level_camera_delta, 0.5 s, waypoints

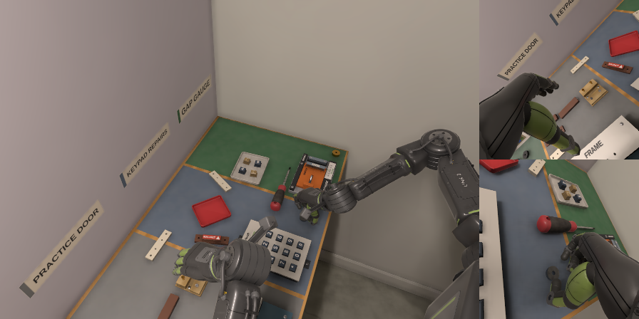R 214 926 652, 0 100 0, -47 0 88, 21, tips 16 22 106, 17 73 107, 6 44 74, -10 40 66, -21 39 59. L -64 703 337, 0 100 0, 81 0 -58, 96, tips 15 12 123, 21 -106 124, 4 -106 125, -13 -107 122, -28 -104 102. Base. Camera 1803, 0 71 70, 100 0 0

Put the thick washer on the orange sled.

R501522496500500500499t500500500i500500500m500500500r500500500l500500500 L500500500 B500500500
